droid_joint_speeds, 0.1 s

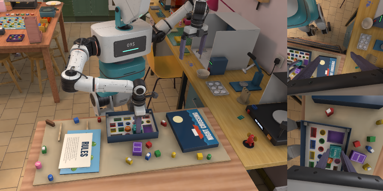R joints 89 32 -96 99 -92 84 -3, 459 -122 61, 0 0 -100, 94 -35 0, 44. L joints -12 129 41 112 134 -95 42, 337 284 336, 0 0 -100, 0 100 0, 128. Torso joints 352. Base. Camera 1193 -567 931, -67 43 -61, 51 86 5

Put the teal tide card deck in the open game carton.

[-0.04, 0.01, -0.02, -0.01, -0.04, -0.04, -0.01, 0.69, 0.00, 0.00, 0.00, 0.00, 0.00, 0.00, 0.00, 0.00, 0.000, 0.000, 0.000, 0.00]
